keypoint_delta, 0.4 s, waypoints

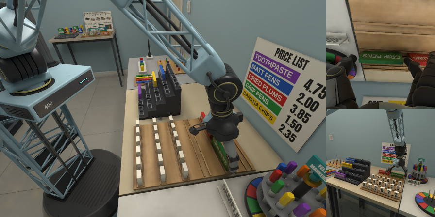R 196 468 361, 20 98 3, -15 0 99, 134, tips 0 -80 176, 30 124 157, 0 77 178, -30 122 159. Base. Camera 525, -2 61 79, 100 3 0

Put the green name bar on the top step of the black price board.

R500500500499501508502501492t500505500i500500500m500494500r500503497 B500500500
